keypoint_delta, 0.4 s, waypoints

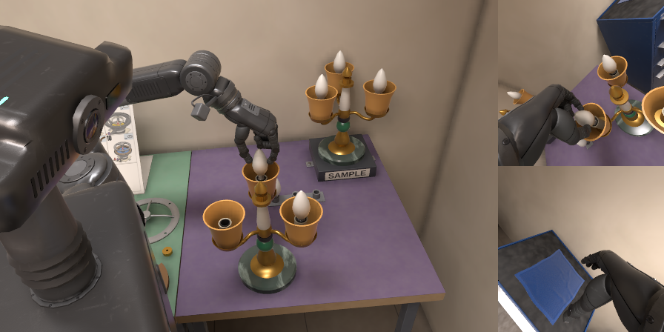R 307 300 -105, 0 100 0, 93 0 37, 96, tips 15 -12 123, 21 106 124, 4 106 125, -13 107 122, -28 104 102. L -20 542 701, 0 100 0, -99 0 15, 18, tips 15 -23 124, 16 -69 125, 7 -44 71, -10 -41 65, -21 -41 58. Base. Camera 811, -5 62 78, 100 8 0

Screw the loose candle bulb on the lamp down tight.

R500500500 L500500500518500498482500503t498489499i502512498m500500500r500500500l499500499 B500500500
